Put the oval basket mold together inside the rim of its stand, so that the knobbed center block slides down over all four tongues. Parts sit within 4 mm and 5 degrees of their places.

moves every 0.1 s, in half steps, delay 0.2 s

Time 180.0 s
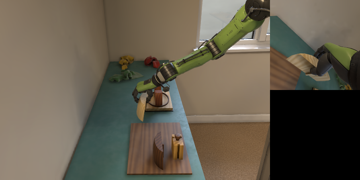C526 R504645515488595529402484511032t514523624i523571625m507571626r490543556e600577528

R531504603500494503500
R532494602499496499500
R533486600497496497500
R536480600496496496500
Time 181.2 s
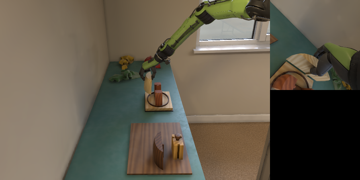C526 R517640581498598521400497503032t514523624i523571625m507571626r490543556e590540542

hold
hold
hold
Rt503528490
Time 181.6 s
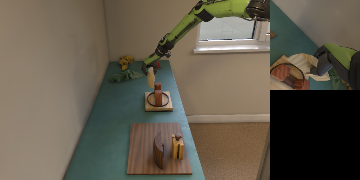C526 R519637587501598520400501503032t514523624i523571625m507571626r490543556e589539542

R526480478e501510501
R526494478e501522501
R525510480e504536502
R523522478e506548500
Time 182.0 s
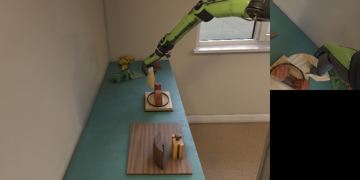C526 R519638586502598520400501503032t515523624i523571625m507571626r490543556e589540542

R522528480e507552502
R522528480e508552503
R523522481e506548500
R523520481e503546500
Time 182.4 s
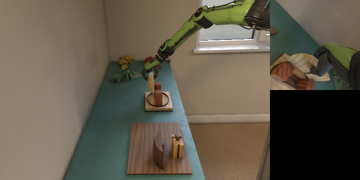C526 R519649586501598521400500503032t515523624i523571625m507571626r490543556e589551542

R522522480e503546500
R522518480e500544500
R522506482e496534498
Re497518500
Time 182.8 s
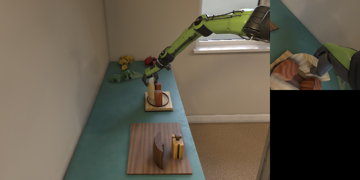C526 R520658586501598521400500503032t515523624i523571625m507571626r490543556e589561542

hold
hold
hold
hold
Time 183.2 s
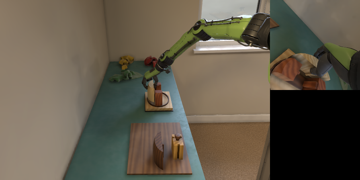C526 R519661587502598520400501503032t515523624i523571625m507571626r490543556e588563542

hold
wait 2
R528480477503500500500
R529486475504500502500
R529490475504500502500
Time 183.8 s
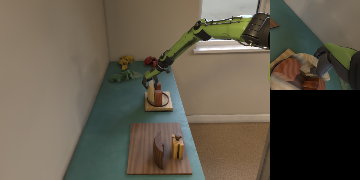C526 R519661586502598520400501503032t515523624i523571625m507571626r490543556e589563542

R529488475504502502500
R528484480
R525478480501500501500
hold
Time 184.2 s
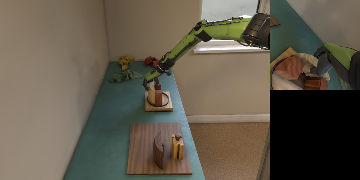C526 R521664586501597523400500504032t515523624i523571625m507571626r490543556e590564542

R523474481
R523474481501500501500
hold
hold
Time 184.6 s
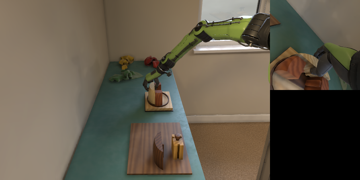C526 R521664586501597523400500504032t515523624i523571625m507571626r490543556e590565542

R525474482
R526474484
hold
hold
hold
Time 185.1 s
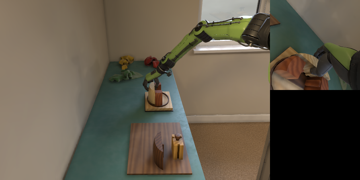C526 R521664586501597523400500504032t515523624i523571625m507571626r490543556e590565542

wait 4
R523478481
R523486481e504514502
R525494480t503528492m499483494e503520500
R523492481e504518502
hold
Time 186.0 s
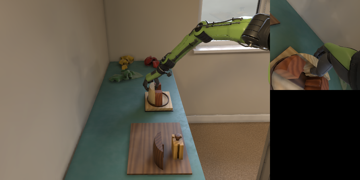C526 R521666586501597523400500504032t515523624i523571625m507571626r490543556e591567542

hold
hold
hold
Rt501515497i499493499m500492498
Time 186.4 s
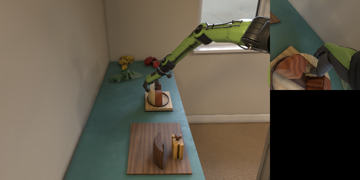C526 R521667586501597523400500504032t515523624i523571625m506570626r490543556e590568542

Rt500499500i500499500m500499500
Rt500499500i500501500m500501500
Rt500498500i500503500m500503500
Rt500497500i500504500m500504500
Rt500492500i500508500m500508500r500499502
Ri500507500m500507499r500499505
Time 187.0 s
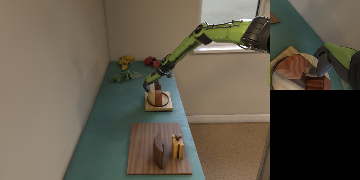C526 R521667586501597523400500504038t515520625i523573625m506573626r490543556e590568542

Ri500504500r500499505
Rt500499500r500499506
Rr500499505
Rr500499504
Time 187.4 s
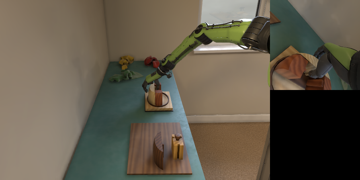C526 R521667586501597523400500504052t515513625i523580625m506580625r490542561e590568542

hold
hold
R523472481
R523460481e504484502
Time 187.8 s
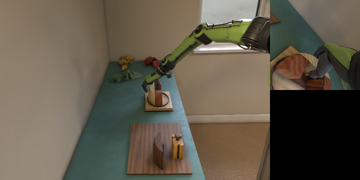C526 R521667586501597523400500504052t515513625i523580625m506580625r490540566e590568542

R523444481e503468500
R526430481e500456500
R526424481e497452500
R525424480e500454500
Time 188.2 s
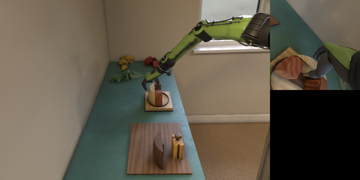C526 R520661586501597523400500504052t515513625i523580625m506580625r490540566e590561542

R526434478e506460500
R526450478e510474502
Re508492500
hold
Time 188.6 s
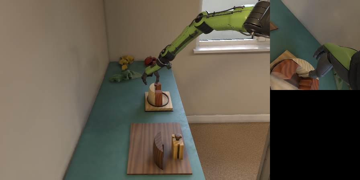C526 R521652586501597523400500504052t515513625i523580625m506580625r490540566e590553542

R523476481
hold
hold
B500500503
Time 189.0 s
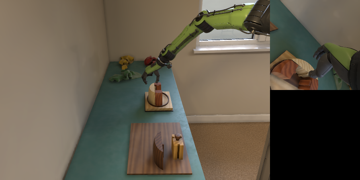C526 R520652586501597523400500504052t515513625i523580625m506580625r490540566e590552542

B502500512
B505500528
R521476478 B507500544
R518476475 B509500557
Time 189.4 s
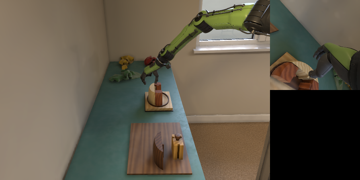C526 R515652581500597523400500500052t515513625i523580625m506580625r490540566e585553539

B511501565
R526474478 B512501570
R527474483501500501500 B512501570
B511501564
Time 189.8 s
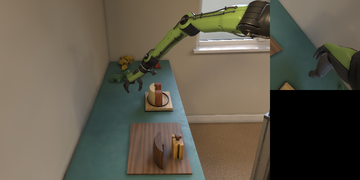C526 R484652549495597523402500481052t515513625i523580625m506580625r490540566e562552523

B509500555
B507500544
R534474495 B505500530
B502500513
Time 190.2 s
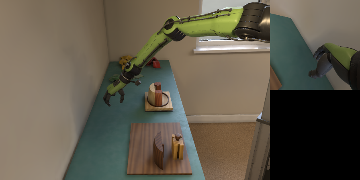C526 R463652517491597522406500465052t515513625i523580625m506580625r490540566e545552504

R525484504
R520490506
hold
hold
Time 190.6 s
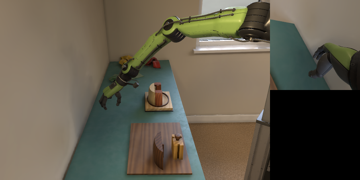C526 R463650513490597522407499463052t515513625i523580625m506580625r490540566e543553502

hold
hold
hold
hold
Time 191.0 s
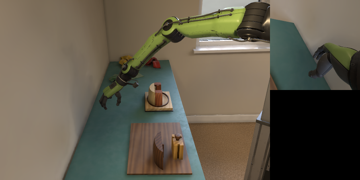C526 R463650513490597522407499463052t515513625i523580625m506580625r490540566e543553502

hold
R526498481503502503500t500497500i500503500m500503500
R535510462506504503500
R544520445507506504500
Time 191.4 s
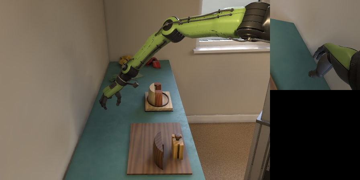C526 R463652512490597522407499463053t515513625i523581625m506581625r490540566e544553502

R553522437508506506500
R557520433508508506500
R562514431508510506500
R569510430507510504500
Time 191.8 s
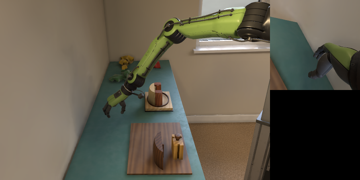C526 R470659500488595529405498468058t515510625i523583625m506583625r490540566e545555503

R573506432507510504500
R577502433504512504500
R580498433501516504500
R581494435500516503500
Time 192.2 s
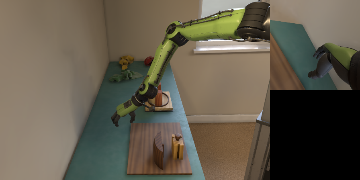C526 R483661484488593534403496476058t515510625i523583625m506583625r490540566e549559505

R583492433501518501500
R586490436500518500500
R587486438501518499500
R586480439502518496500
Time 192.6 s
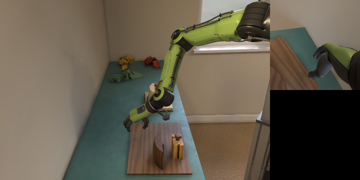C526 R499658470491593536401495489058t515510625i523583625m506583625r490540566e556568507

R584478441502518496500
R570482451503514494500
R554488464503510494500
R533500477
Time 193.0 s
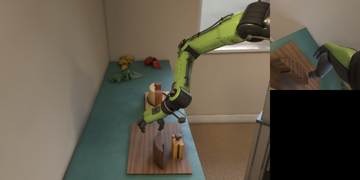C526 R515652459499593537400499502058t515510625i523583625m506583625r490540566e564580505

R517508486500502500500
hold
hold
hold
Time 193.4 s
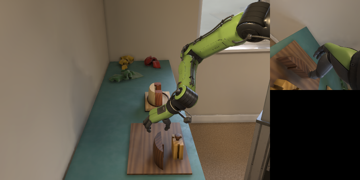C526 R518650457502593537400500504058t515510625i523583625m506583625r490540566e566582504

R509512492
R509520492e504512499
R509534492e503528500
R510550493e504544499
R509562492e507552499
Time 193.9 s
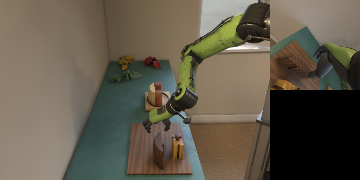C526 R518653457502593537400500504058t515510625i523583625m506583625r490540566e566585504

R509568492e511558498
R510562490e509554497
R510556490e507550499
R510552490e503546500
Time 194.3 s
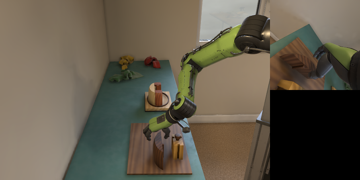C526 R518664457502593537400501504058t515510625i523583625m506583625r490540566e567596504

R509542492e499540501
R509526492
hold
hold
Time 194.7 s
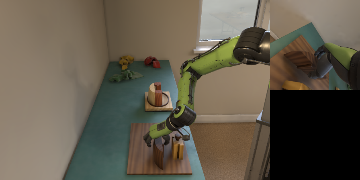C526 R518671457501593537400500504058t515510625i523583625m506583625r490540566e566603504

hold
hold
Rt500503500i500497500m500498500
Rt500505500i500495500m500495500
Rt500505500i500495500
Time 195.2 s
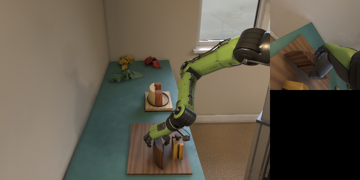C526 R518671457502593537400500504057t515511625i523583625m506583625r490540566e566603504

Rt500504500i500495500m500495500
Rt500504500i500495500m500495500
Rt500504500i500495500m500495500
Rt500504500i500495500m500495500
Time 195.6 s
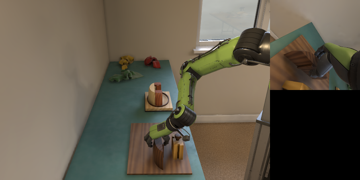C526 R518671457502593537400500504045t515516625i523576625m506576625r490540566e566603504

Rt500504500i500499500m500495500
Rt500505500i500501500m500495500
Rt500505500m500498500
Rt500504499i500497500
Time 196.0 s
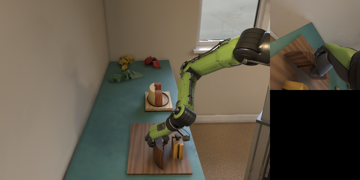C526 R518671457502593537400500504037t515521625i523574625m506571625r490540566e566603504

Rt501514496i499491498m500492497r500500498
Rt502524493i499486497m500486495r500500497
Rt502528491i499485496m499485494
Rt502529491i499485497m499485495r500500497
Rr500500497
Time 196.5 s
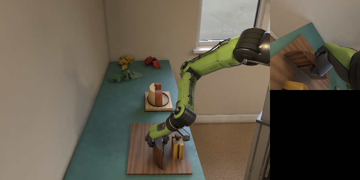C526 R518671457502593537400500504033t515523624i524572625m506570625r490541563e566603504

hold
Rr500500497
hold
hold
Rr500501498
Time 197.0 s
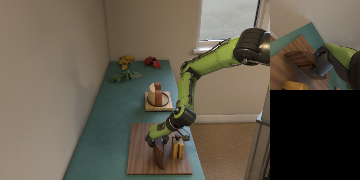C526 R518671457502593537400500504032t515523624i524572625m506570625r490541558e566603504

R509506492
R509498492e504496499
R510484490r500501499e507482499
R510470490e504468499
R509458492e500456500
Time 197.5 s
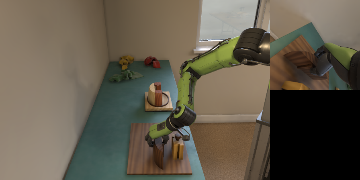C526 R518670457501593537400500504032t515523624i524571625m506570625r490542557e566601504

R509454492e499454501
R509458492e503456500
R509462492e503458500
R509464492e503458500
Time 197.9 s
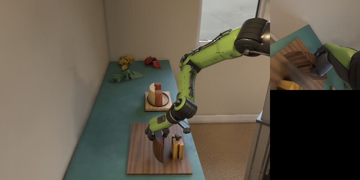C526 R518659457501593538400499504032t515523624i524571625m506570625r490542556e565590504

R509464492e503460500
R510462493e503458500
R510462490e503458500
R510462490e504460499
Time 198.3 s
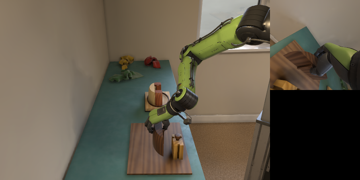C526 R518649457501593538400499504032t515523624i524571625m506570625r490542556e565580504

R509470492e507464499
R509482492e509472497
R510496490e509488497
hold
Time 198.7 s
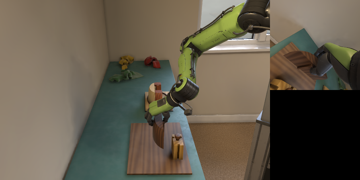C526 R518640457501593537400500504032t515523624i524571625m506570625r490542556e566572504

hold
R510508490
hold
hold
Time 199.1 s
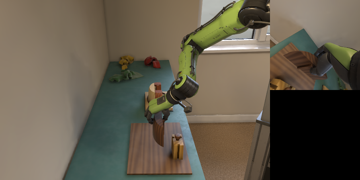C526 R518639457502593537400500504032t515523624i524571625m506570625r490542556e566571504

B496500505
B488500514
B478500527
B469499539
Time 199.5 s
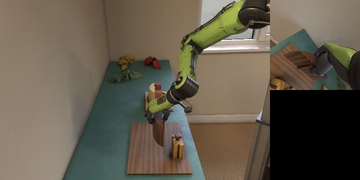C526 R518639456501593537400500502032t515523624i524571625m506570625r490542556e566571505

R522508488 B460498553
R523508481 B452497561
B447497565
B443496570
